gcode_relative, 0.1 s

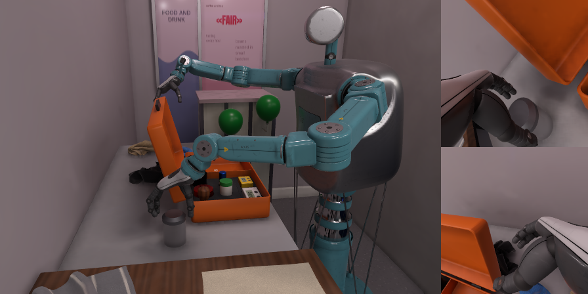R 638 -314 1078, -17 71 -68, 97 0 -25, 71, tips 15 4 124, 21 90 125, 4 90 125. L 637 296 892, 0 0 -100, -96 27 0, 81, tips 15 0 125, 21 -95 126, 4 -96 125. Base. Camera 626 1099 1340, -14 -94 -31, -99 15 0

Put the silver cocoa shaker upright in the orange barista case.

T1 G91 G1 X0.0 Y0.0 Z0.0 A0.0 B0.0 C0.0 S70.4
T2 G91 G1 X-0.3 Y0.1 Z-5.3 A0.0 B0.0 C0.0 S81.5
T2 M100 (thumb) 0.1 2.5 -1.0
T2 M100 (index) 0.0 -1.4 -1.1
